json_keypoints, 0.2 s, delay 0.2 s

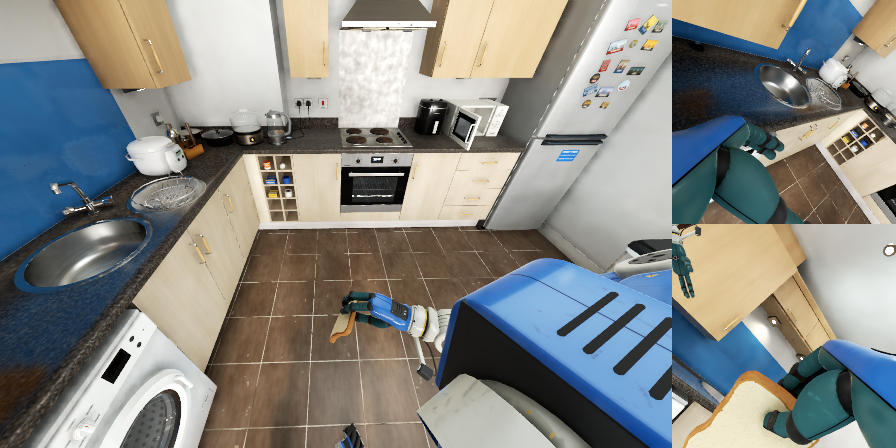R 358 -197 166, 62 57 -54, 40 37 84, 8, tips 15 35 125, 21 57 125, 4 57 126. L 388 355 298, 44 -82 -36, -76 -56 34, 96, tips 15 12 123, 21 -106 124, 4 -106 125. Base. Head -29 39. Camera 124 -34 660, 68 -37 -63, -48 -88 0
{"right": {"points": [283.3, -265.2, 230.4, 352.2, -201.9, 153.9, 363.1, -191.7, 177.2], "thumb": [15.1, 34.5, 124.6], "index": [21.5, 57.1, 125.2], "middle": [3.8, 57.4, 125.5]}, "left": {"points": [335.2, 453.6, 340.9, 344.6, 322.7, 318.0, 432.4, 387.3, 278.4], "thumb": [15.1, 11.9, 123.1], "index": [21.2, -105.6, 124.3], "middle": [4.1, -106.2, 125.3]}, "base": [0.0, 0.0, 0.000], "head": [-0.498, 0.682]}

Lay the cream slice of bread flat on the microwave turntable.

{"right": {"points": [284.3, -267.4, 229.5, 353.3, -203.7, 153.6, 363.8, -194.0, 176.0], "thumb": [15.0, 35.5, 124.4], "index": [21.5, 56.7, 125.1], "middle": [3.8, 57.1, 125.4]}, "left": {"points": [336.3, 451.1, 341.7, 345.7, 320.2, 318.2, 433.4, 385.0, 278.8]}, "base": [24.7, -62.5, -0.001], "head": [-0.497, 0.683]}
